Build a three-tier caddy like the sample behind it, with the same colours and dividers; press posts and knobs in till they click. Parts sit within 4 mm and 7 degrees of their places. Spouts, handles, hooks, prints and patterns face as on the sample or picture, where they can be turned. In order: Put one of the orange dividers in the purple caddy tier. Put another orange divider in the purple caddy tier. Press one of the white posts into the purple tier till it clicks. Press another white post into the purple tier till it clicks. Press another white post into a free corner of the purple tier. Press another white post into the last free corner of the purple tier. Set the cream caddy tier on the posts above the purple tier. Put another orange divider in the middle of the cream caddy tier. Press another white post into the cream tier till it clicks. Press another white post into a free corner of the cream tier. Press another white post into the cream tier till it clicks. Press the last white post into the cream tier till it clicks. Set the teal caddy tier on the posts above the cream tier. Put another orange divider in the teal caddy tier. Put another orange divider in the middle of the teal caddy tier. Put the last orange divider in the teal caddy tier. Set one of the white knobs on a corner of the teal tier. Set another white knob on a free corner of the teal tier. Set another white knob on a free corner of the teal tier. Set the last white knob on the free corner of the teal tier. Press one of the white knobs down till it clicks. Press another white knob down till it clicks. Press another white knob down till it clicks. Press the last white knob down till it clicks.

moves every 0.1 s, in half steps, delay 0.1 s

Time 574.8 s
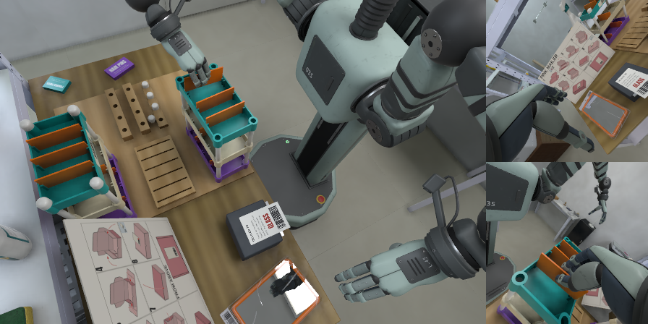C564 R486623370525597507560491421000t514533605i518545605m504545605r490543602e495578446 L560614264500600500591500541080t513510603i518411604m503411605r489410602e575554332

R501512502
R501508502
hold
Rt498506498m500499500
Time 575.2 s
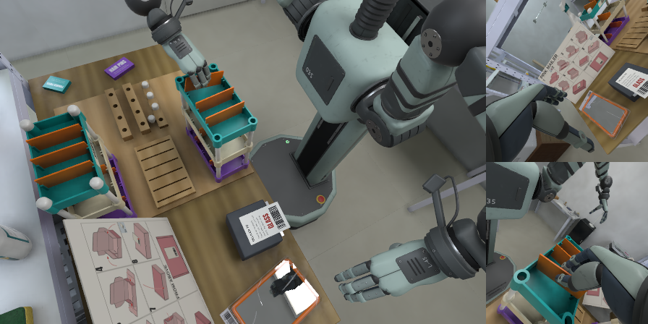C564 R486625370525597507560491421000t514533605i518545605m504545605r490543602e495579447 L560614264500600500591500541080t513510603i518411604m503411605r489410602e575554332

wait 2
R500494500
R501484502
R501470502
R501460502
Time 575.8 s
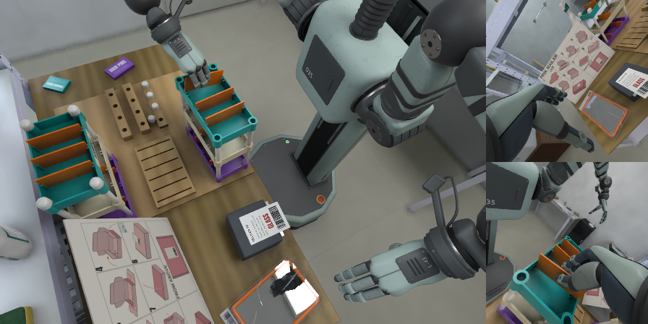C564 R486623370525597507560491421000t513533605i518545605m504545605r490543602e495578446 L560614264500600500591500541080t513510603i518411604m503411605r489410602e575554332

R501462502
R502472503
R502484503
hold
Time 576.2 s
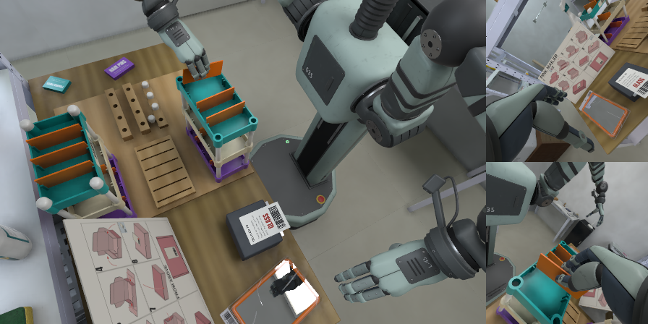C564 R486616370525597507560491421000t513533605i518545605m504545605r490543602e497576446 L560614264500600500591500541080t513510603i518411604m503411605r489410602e575554332

hold
R503500501
hold
hold
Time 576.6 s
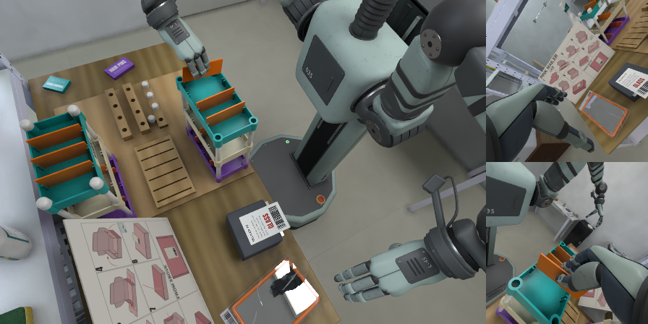C564 R486616369525597507560491421000t513533605i518545605m504545605r490543602e497576445 L560614264500600500591500541080t513510603i518411604m503411605r489410602e575554332

hold
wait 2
Re503496505
hold
hold
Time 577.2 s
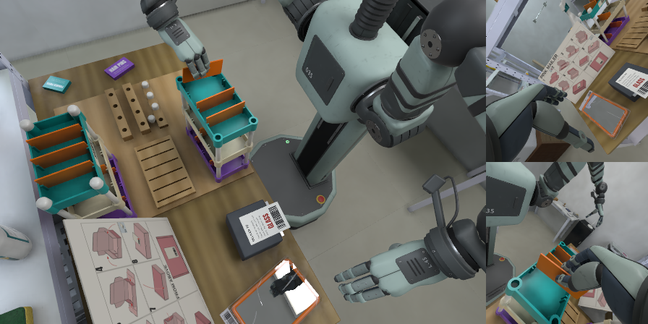C564 R486616369525597507560491421000t513533605i518545605m504545605r490543602e498575446 L560614264500600500591500541080t513510603i518411604m503411605r489410602e575553332

Re503496501
hold
hold
Re502500492
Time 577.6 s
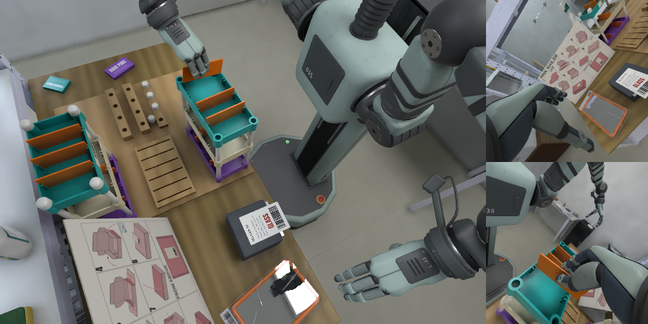C564 R486616369525597507560491420000t513533605i518545605m504545605r490543602e498574447 L560614264500600500591500541080t513510603i518411604m503411605r489410602e575553332

hold
Re499500487
R502498503
R500500504501498497500e491510484
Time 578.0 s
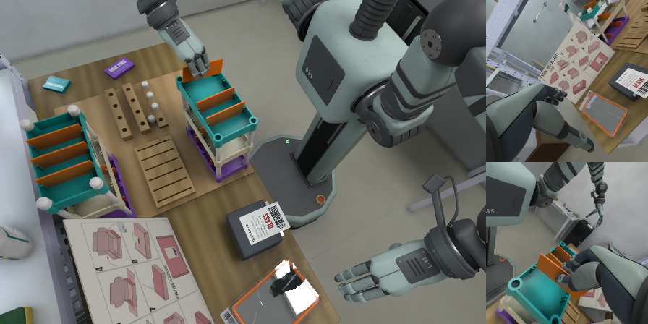C564 R486616370525597507560491421000t513533605i518545605m504545605r490543602e499574445 L560614264500600500591500541080t513510603i518411604m503411605r489410602e576553332

R499502503501498493500
R498506501503498489500
R497506499504498486500
R497508499507496484500
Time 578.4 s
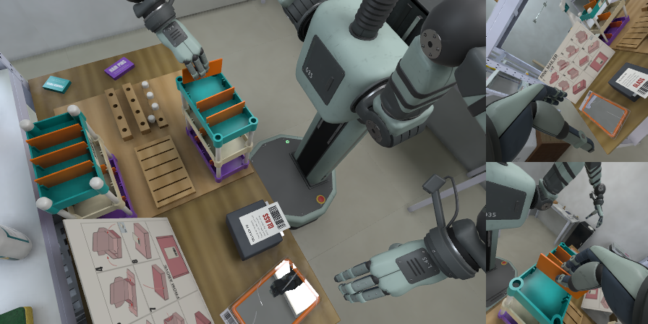C564 R486617369531594510560488421000t513533605i518545605m504545605r490543602e495578443 L560614264500600500591500541080t513510603i518411604m503411605r489410602e575554332

R497508502507496484500
R498506501505498488500
R498502501502498492500
R501500502
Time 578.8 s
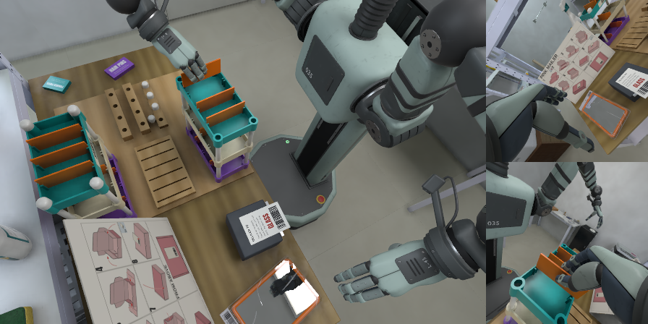C564 R485618369540591514561486422000t513533605i518545605m504545605r490543602e491584441 L560614264500600500591500541080t513510603i518411604m503411605r489410602e575554332

hold
R504498503500500500500
hold
R501500502m500498498r499500500
R501500502
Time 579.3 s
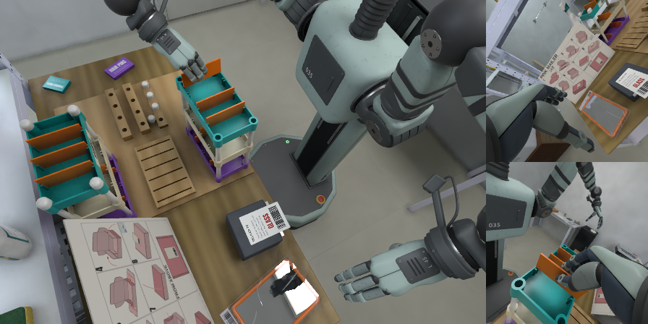C564 R485618369540590515561485422000t513533605i518545605m504545605r490543602e491585441 L560614264500600500591500541080t513510603i518411604m503411605r489410602e576553332

hold
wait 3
R503498501
hold
Ri499495498m500499500r501499500
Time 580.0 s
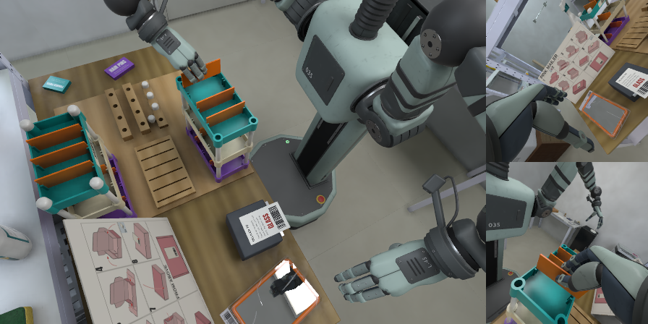C564 R485618369540590515561485422000t513533605i518545605m503545604r489544602e491585441 L560614264500600500591500541080t513510603i518411604m503411605r489410602e576554332

hold
hold
R503500501503500498500
R503500501505502497500
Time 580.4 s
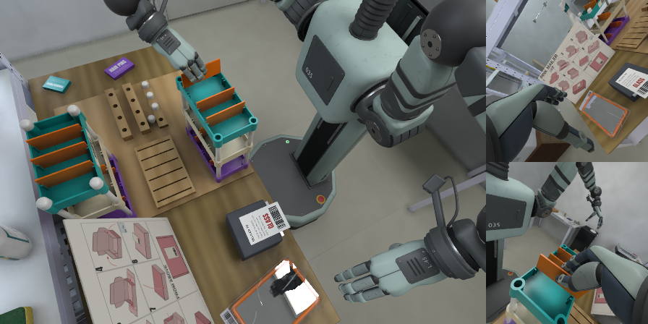C564 R485618369541590516561486422000t513533605i517545605m503545605r490544602e490585440 L560614264500600500591500541080t513510603i518411604m503411605r489410602e576554332

R503500501505502497500
R503500501506502499500
hold
hold
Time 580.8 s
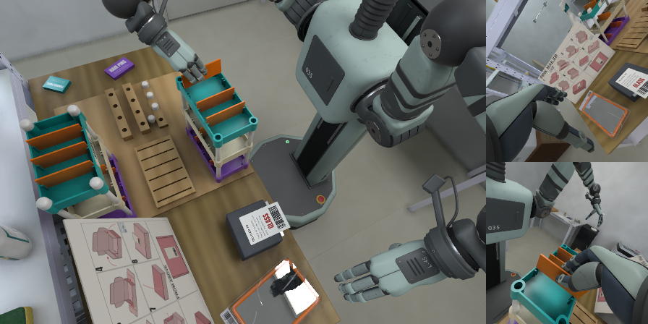C564 R485618369542589518560488421000t513533605i517545605m503545605r490544602e490585439 L560614264500600500591500541080t513510603i518411604m503411605r489410602e576554332

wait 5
R502500503
R502502503498500501500
R502506503497500502500
R502508503
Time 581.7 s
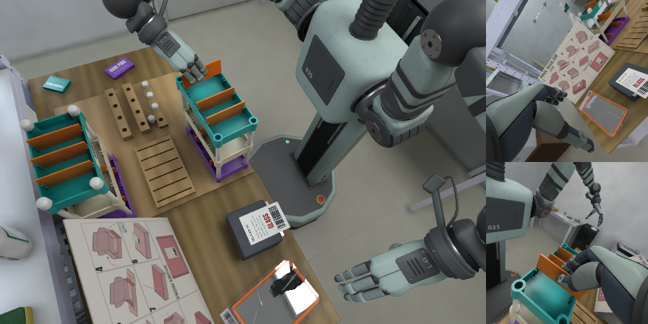C564 R485619369542589517560488421000t513533605i517545605m503545605r490544602e491585440 L560614264500600500591500541080t513510603i518411604m503411605r489410602e576554332

R502510503
R501510502
R503512501
R504512503
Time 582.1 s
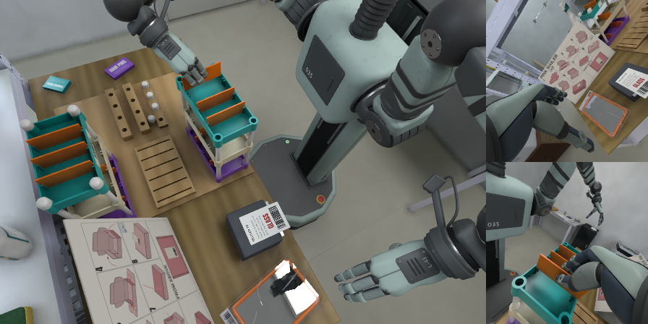C564 R485622369542589517560487421000t513533605i517545605m503545605r490543602e491585440 L560614264500600500591500541080t513510603i518411604m503411605r489410602e576554332

R502510503
R501510502
R501512502
R503512501
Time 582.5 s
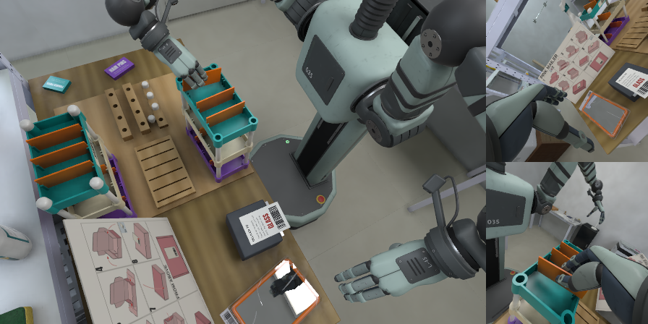C564 R485624369541589517560487421000t513533604i517545605m503545605r490543602e490585440 L560614264500600500591500541080t513510603i518411604m503411605r489410602e576554332

R504510503r500498499
R502506503
hold
hold
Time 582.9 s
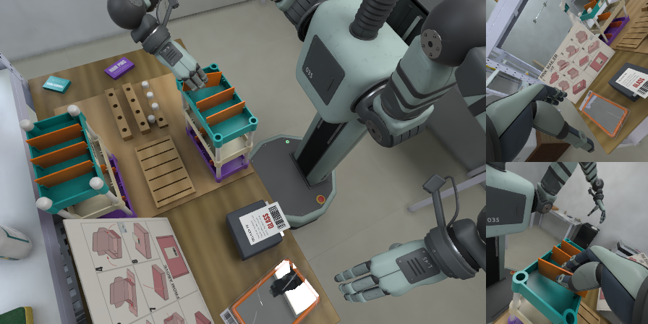C564 R485625369541589517560487421000t513533604i517545605m503545605r490543602e490585440 L560614264500600500591500541080t513510603i518411604m503411605r489410602e575553332

R501500502
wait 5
R501492502
R501482502
R500470504
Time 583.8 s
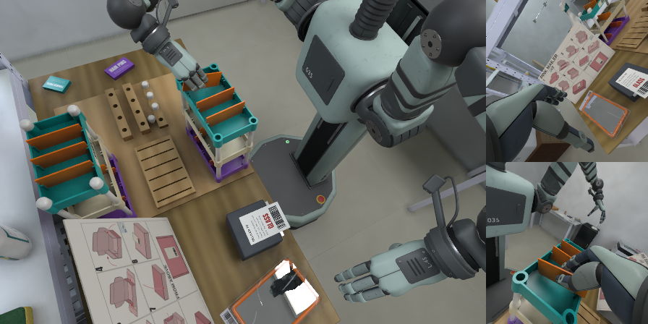C564 R485624369541589517560487421000t512533605i517545605m503545605r490543602e490585440 L560614264500600500591500541080t513510603i518411604m503411605r489410602e575554332

R502462503
R502464503
R501474502
R501486502
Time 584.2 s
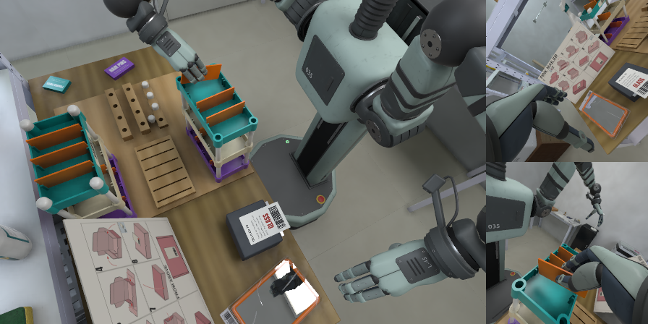C564 R485617369541589517560487421000t512533605i517545605m503545605r490543602e491585440 L560614264500600500591500541080t513510603i518411604m503411605r489410602e576553332

hold
hold
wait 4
R502490503
R501480502
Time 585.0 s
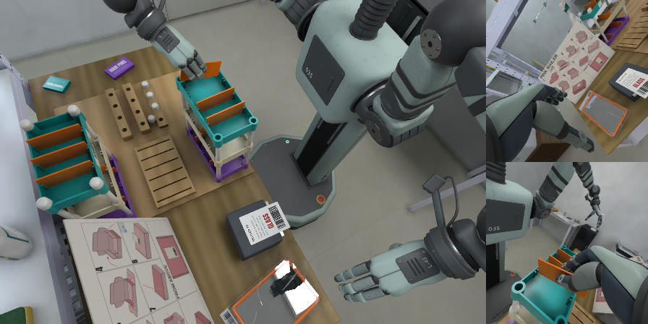C564 R485616369542589517560487421000t512533605i517545605m503545605r490543602e491585440 L560614264500600500591500541080t513510603i518411604m503411605r489410602e576554332

R503482501503500498500
R502490499508498493500
R501498497512498484500
R500504496516496480500
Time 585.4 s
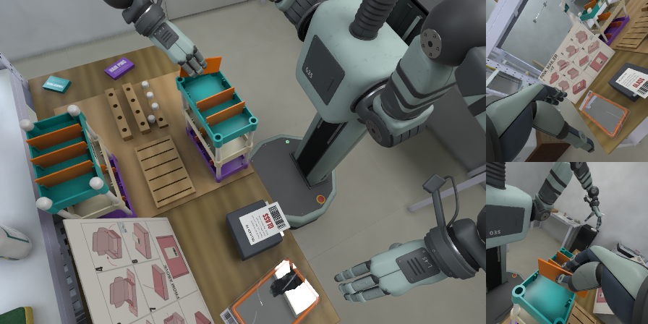C564 R485613369544587521560488421000t512533605i517545605m503545605r490543602e489587438 L560614264500600500591500541080t513510603i518411604m503411605r489410602e575554332

R499508494517496477500
R502510495517496477500
R501510497515498482500
R502512499510498490500
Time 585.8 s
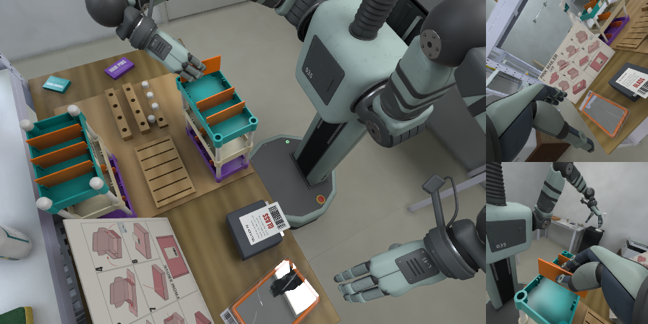C564 R485615368557575532560488421000t512533605i517545605m503545605r490543602e486595431 L560614264500600500591500541080t513510603i518411604m503411605r489410602e575554332

R503518501
R504522503501500497500
R502514503
hold
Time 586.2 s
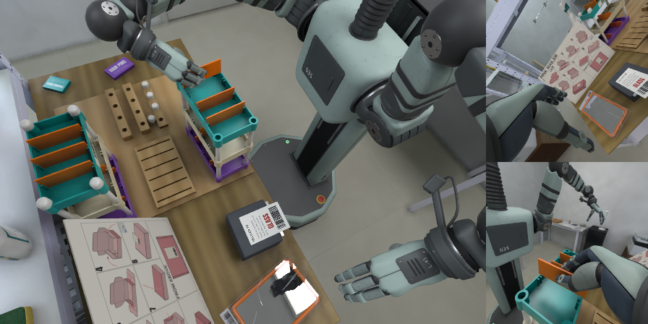C564 R485618368560572535560488421000t512533605i517545605m503545605r490543602e486597431 L560614264500600500591500541080t513510603i518411604m503411605r489410602e576553332

hold
hold
hold
R502500503
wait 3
R503502501
R504504503
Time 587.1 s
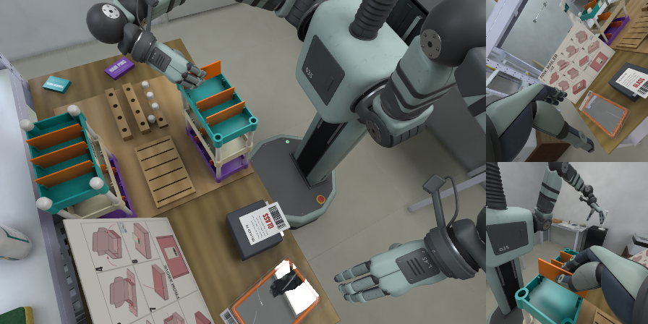C564 R485619368560572534560488421000t512533605i517545605m503545605r490543602e486597431 L560614264500600500591500541080t513510603i518411604m503411605r489410602e576553332

R504508503
R502508503
R501508502
R501510502
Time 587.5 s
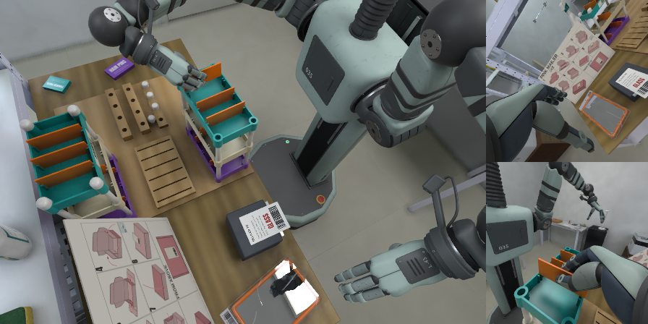C564 R485621368560572535560488421000t512533605i517545605m503545605r490543602e485598431 L560614264500600500591500541080t513510603i518411604m503411605r489410602e576553332

R502510503
R502510503
R502510503
R501512502
